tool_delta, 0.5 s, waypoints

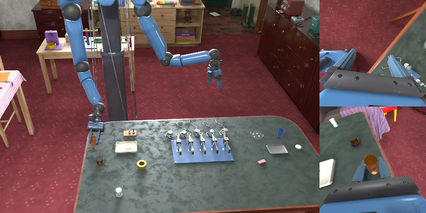R -392 1229 1346, -7 52 -85, -100 0 9, 33. L 388 1069 1764, 12 99 -3, 48 -9 -87, 94. Base. Camera 1257, 0 58 81, 100 -1 0

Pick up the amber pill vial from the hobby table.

R538501478500500500490 L500500500
